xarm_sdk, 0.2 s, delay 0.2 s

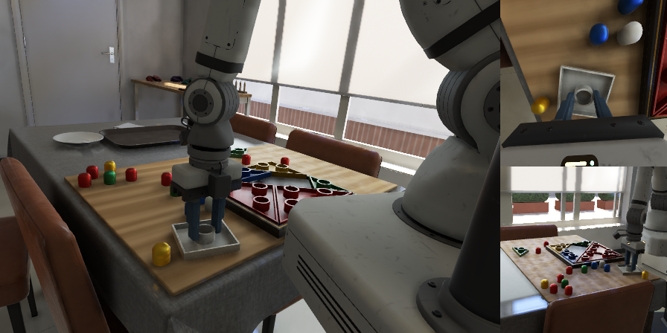R 285 291 35, 0 0 -100, 36 -93 0, 36. Camera -200 398 321, 89 -33 -32, -32 -94 9
arm.set_servo_cartesian([285.4, 291.4, 34.6, -179.8, -0.1, 21.2])
arm.set_gripper_position(277)

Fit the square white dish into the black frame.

arm.set_servo_cartesian([299.6, 273.0, 70.7, -180.1, -0.1, 19.5])
arm.set_gripper_position(190)
